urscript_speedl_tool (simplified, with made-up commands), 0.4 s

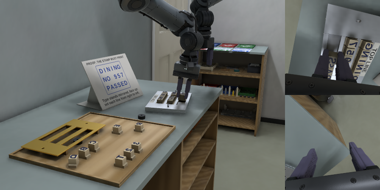R 287 269 1472, 0 100 0, 87 0 48, 74. L 154 334 1157, -13 99 3, -96 -14 24, 20. Base. Camera 382, 0 28 96, 100 1 0

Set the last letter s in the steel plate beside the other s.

right: speedl(in_tool([0.000, 0.000, 0.000, 0.00, 0.00, 0.00]), a=5)
right: rq_move(54)
left: speedl(in_tool([-0.005, -0.005, 0.013, 0.00, 0.00, 0.00]), a=5)
left: rq_move(228)
set_base([0.000, 0.000, 0.000])
